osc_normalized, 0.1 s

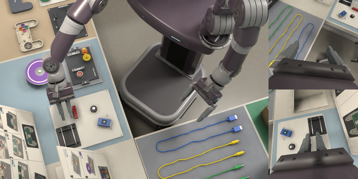R 646 -81 61, 37 54 -76, 83 -56 0, 21. L 342 285 105, 65 -14 -74, -28 -96 -7, 94. Base. Camera 938 395 1521, -34 -21 -92, -61 79 4

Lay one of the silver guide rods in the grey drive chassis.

[0.036, 0.058, -0.021, -0.001, 0.003, 0.007, 0.68, 0.000, 0.000, 0.000, 0.000, 0.000, 0.000, -1.00, 0.000, 0.000, 0.000]
